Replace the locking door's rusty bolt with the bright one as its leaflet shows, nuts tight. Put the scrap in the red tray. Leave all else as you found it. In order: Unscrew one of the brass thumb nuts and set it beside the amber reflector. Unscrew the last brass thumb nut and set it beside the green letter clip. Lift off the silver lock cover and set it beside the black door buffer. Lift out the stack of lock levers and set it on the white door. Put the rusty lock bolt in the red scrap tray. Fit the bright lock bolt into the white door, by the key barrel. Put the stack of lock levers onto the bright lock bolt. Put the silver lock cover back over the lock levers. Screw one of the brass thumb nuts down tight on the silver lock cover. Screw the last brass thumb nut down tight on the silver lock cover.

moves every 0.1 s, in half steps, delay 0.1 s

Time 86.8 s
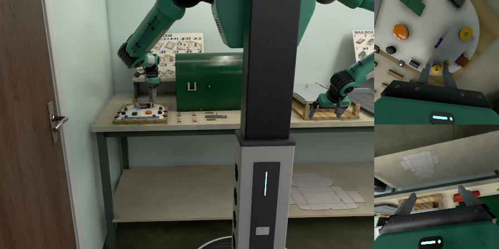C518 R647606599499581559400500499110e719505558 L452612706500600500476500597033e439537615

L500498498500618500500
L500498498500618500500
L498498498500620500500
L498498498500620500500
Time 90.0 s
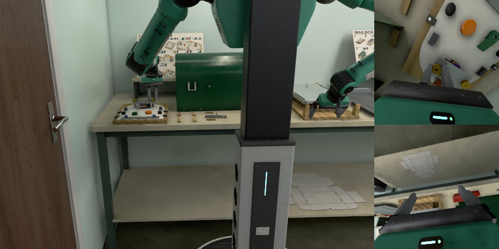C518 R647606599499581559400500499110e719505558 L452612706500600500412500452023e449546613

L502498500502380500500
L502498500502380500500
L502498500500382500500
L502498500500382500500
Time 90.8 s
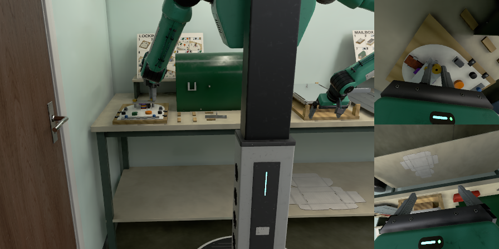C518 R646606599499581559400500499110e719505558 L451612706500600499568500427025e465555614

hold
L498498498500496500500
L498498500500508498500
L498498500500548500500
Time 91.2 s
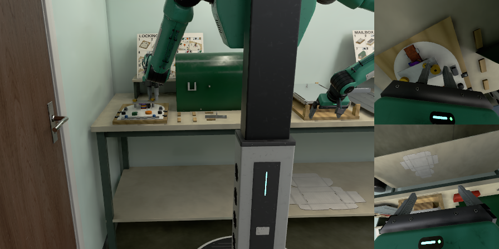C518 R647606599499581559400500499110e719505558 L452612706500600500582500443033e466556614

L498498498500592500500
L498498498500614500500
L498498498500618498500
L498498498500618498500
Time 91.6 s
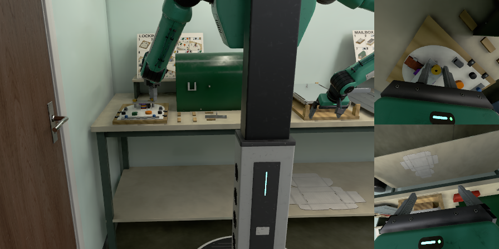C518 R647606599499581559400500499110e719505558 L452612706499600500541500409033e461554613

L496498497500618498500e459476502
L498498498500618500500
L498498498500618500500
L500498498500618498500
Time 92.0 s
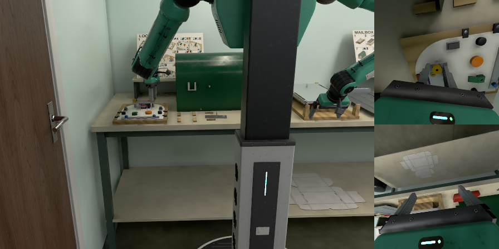C518 R647606599499581559400500499110e719505558 L452612706499600500458500409033e453550613

L498498498498618498500
L498498498498618500500
L498498498500618500500
L498498498500620498500
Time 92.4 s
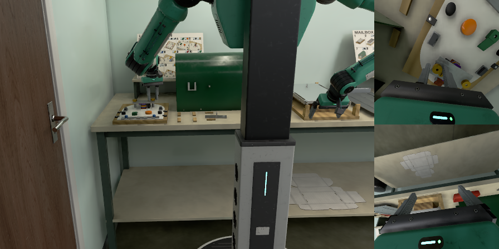C518 R647606599499581559400500499110e719505558 L452612706500600500404500472033e447545614

L498498498500620498500
L498498498500618500500
L500498498500618500500
L498498498500618500500e480474510
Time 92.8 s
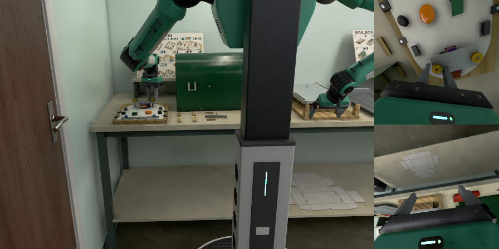C518 R647606599499581559400500499110e719505558 L452612706500600500416500555033e442541614

L498498498500618498500
L498498498500618500500
L500498498500618500500
L500496498500620500500
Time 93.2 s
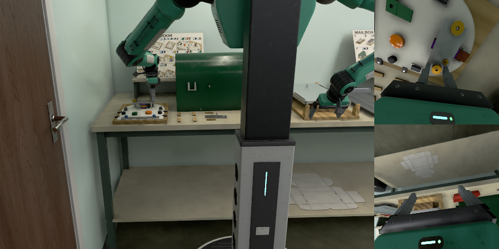C518 R647606599499581559400500499110e719505558 L452612706500600500486500599033e438536616

L498498498500620500500
L500498498500620500500
L498498498498618500500
L498496498498618500500
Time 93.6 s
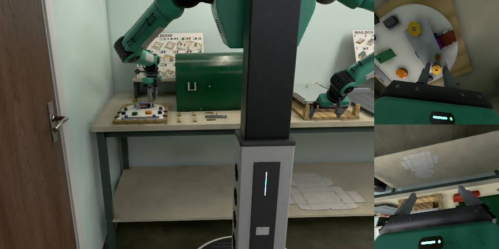C518 R647606599499581559400500499110e719505558 L452612706499600500574500567033e436532617

L500498500500610498500
L500498498500572498500
hold
L500498498500504500500
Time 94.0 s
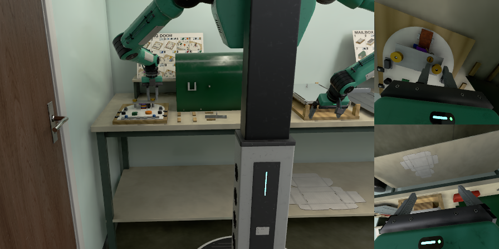C518 R647606599499581559400500499110e719505558 L452612706500600500600500510033e435530618

hold
L500498498500500500481
L498498498500498500500
L498498498500490500500
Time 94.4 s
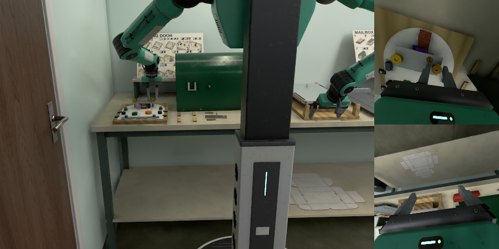C518 R647606599499581559400500499110e719505558 L452612706500600500600500509025e435530618

L498498498502452500500
L498498498502410500500
L498498498500388500500
L500498498500382500500
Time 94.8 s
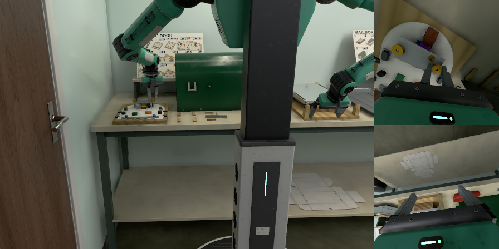C518 R647606599499581559400500499110e719505558 L452612706500600500586500551024e436532617

L500498498500380500500
L500498498500382500500e511512498
L500498498500382500500
L500498498500382500500
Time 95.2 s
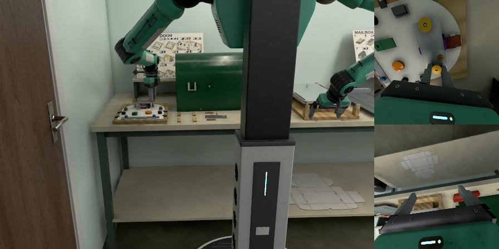C518 R647606599499581559400500499110e719505558 L452612706500600500529500596024e437534616

L500498498500380500500
L500498498500382502500
L500498498500382502500
L502498498502380500500
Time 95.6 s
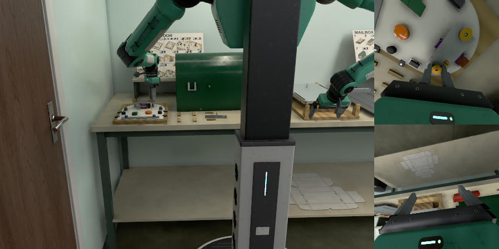C518 R647606599499581559400500499110e719505558 L452612706500600500446500584024e440538615

L502498500502382500500
L502498500502382500500
L502498500500382500500
L502498498500380500500
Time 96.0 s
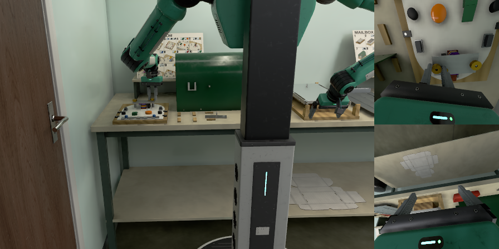C518 R646606598499581559400500499110e719505558 L452612706500600500401500515024e444543614

L502498498502380500500
L502498498502382500500
L502498498500382500500
L502496498500382500500e530516502
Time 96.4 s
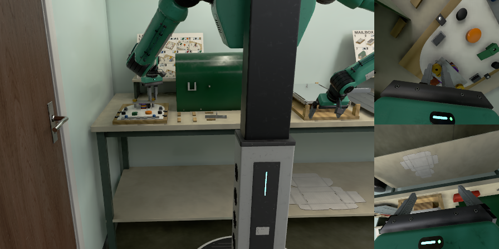C518 R646606599499581559400500499110e719505558 L452612706500600500424500434023e450548613

L502496498502382500500
L502496498502382500500
L502496498500382500500
L502494500500390500500
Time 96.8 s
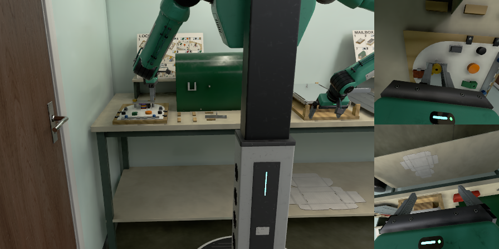C518 R646606599499581559400500499110e719505558 L452612706500600500511500401023e458553613

L502496498500430500500
L502498498502472500500
hold
hold
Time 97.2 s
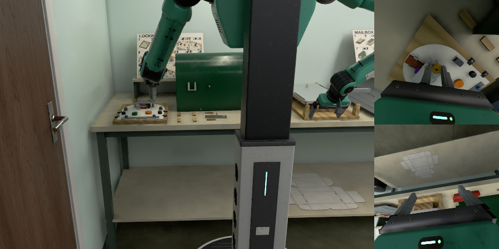C518 R647606599499581559400500499110e719505558 L452611706500600500551500414023e462554613

L502488498
L502478498500508500500
L500472498500538498500
L491476494500572500500e462482499
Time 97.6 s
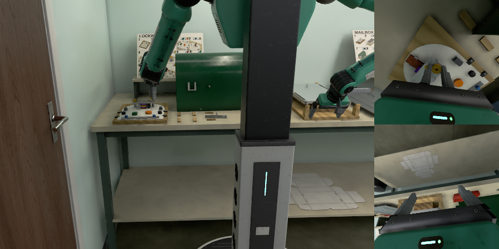C518 R647606599499581559400500499110e719505558 L452609706500600500547501412023e460554613

L474488485500588500500e449480490
L462502476498590500500e446480483
L457510467498594498500
L462510464498600500500
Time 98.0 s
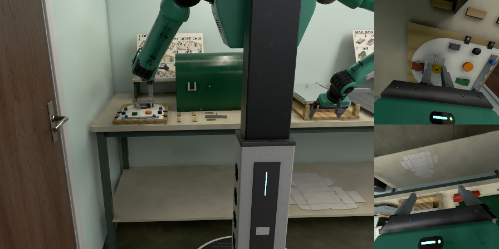C518 R647606599499581559400500499110e719505558 L448607703499600500494500400023e452551610

L479510463500602500500
L493512464500604498500
L507516465498602498500
L517522467498602500500
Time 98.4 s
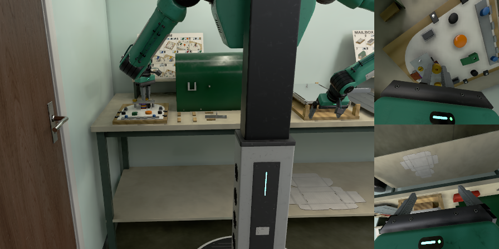C518 R646606598499581559400500499110e719505558 L443610696499600500429500430023e442548603

L524522472498602500500
L523520478500604498500
L524520480500604498500
L524522480500598500500
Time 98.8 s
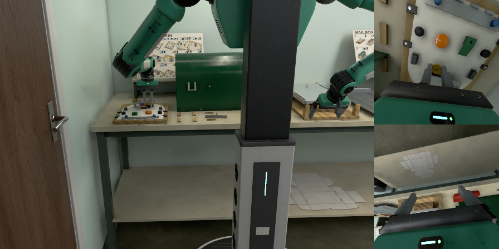C518 R647606599499581559400500499110e719505558 L448615690500600500400500506023e436545599

L523518484498582500500
L517512487498560500500
L509506494500532498500
hold
